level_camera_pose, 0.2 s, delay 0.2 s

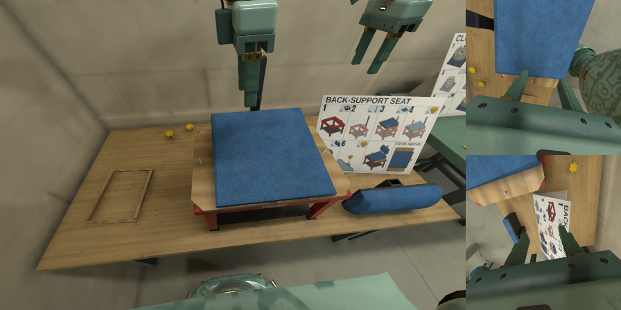R 340 170 437, 6 100 -6, -9 6 99, 56. L 26 154 274, 5 100 -7, 11 -8 -99, 56. Base. Camera 566, 0 78 62, 100 0 0
R585543359506600494491506599056 L506538319505600493511492401056 B500500500

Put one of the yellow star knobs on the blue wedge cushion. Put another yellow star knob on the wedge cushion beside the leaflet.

R585542359506600494491506599056 L506538318 B538434500
